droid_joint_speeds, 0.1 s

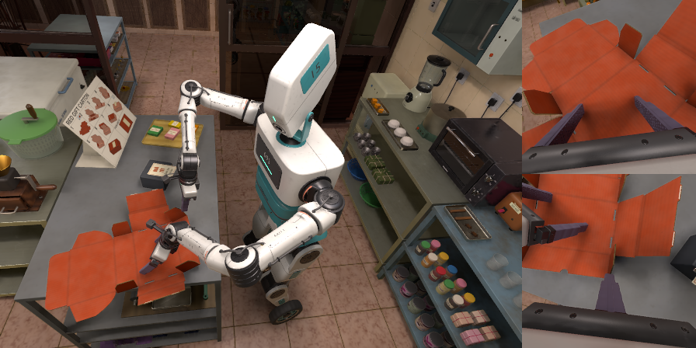R joints 103 34 -117 115 82 -66 83, 428 -135 76, 17 0 -99, -2 -100 0, 0. L joints 86 18 -112 83 63 -41 48, 591 8 19, 44 -28 -85, -54 -84 0, 119. Torso joints 387. Base. Camera 502 643 1073, -33 -62 -71, -92 38 9

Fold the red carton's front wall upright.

[0.00, -0.07, 0.11, -0.37, 0.21, -0.06, -0.35, 0.99, 0.00, 0.00, 0.00, 0.00, 0.00, 0.00, 0.00, 0.07, 0.000, 0.000, 0.000, 0.00]
